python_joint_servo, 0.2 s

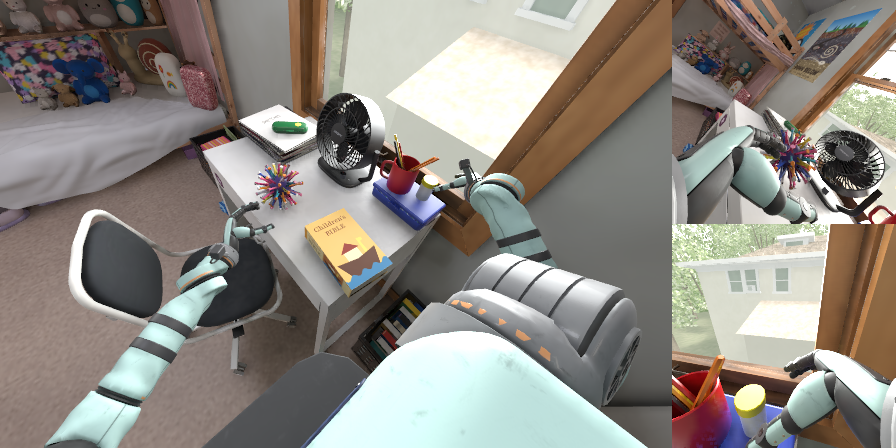R joints -27 35 49 122 45 -75 115, 277 -652 908, 70 -7 -71, -11 -99 -1, 81, tips 13 -10 103, 18 89 104, 3 90 105. L joints 46 5 -52 67 7 4 115, 510 -199 859, -9 -100 -1, -100 9 4, 70, tips 13 2 104, 18 -81 105, 3 -81 105. Torso joints 221. Camera 130 -55 1337, 41 -46 -79, -65 -75 10
right.servo_j([-0.473, 0.609, 0.850, 2.122, 0.792, -1.300, 2.003])
right.gripper.move(0.081)
right.move_thumb(0.013, -0.010, 0.103)
right.move_index(0.018, 0.089, 0.104)
right.move_middle(0.003, 0.090, 0.105)
left.servo_j([0.806, 0.091, -0.914, 1.170, 0.118, 0.070, 2.010])
left.gripper.move(0.070)
left.move_thumb(0.013, 0.002, 0.104)
left.move_index(0.018, -0.081, 0.105)
left.move_middle(0.003, -0.081, 0.105)
torso.move(0.221)

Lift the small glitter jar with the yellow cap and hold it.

right.servo_j([-0.386, 0.532, 0.826, 2.133, 0.629, -1.343, 2.107])
left.servo_j([0.815, 0.015, -0.920, 0.975, 0.081, 0.272, 1.954])
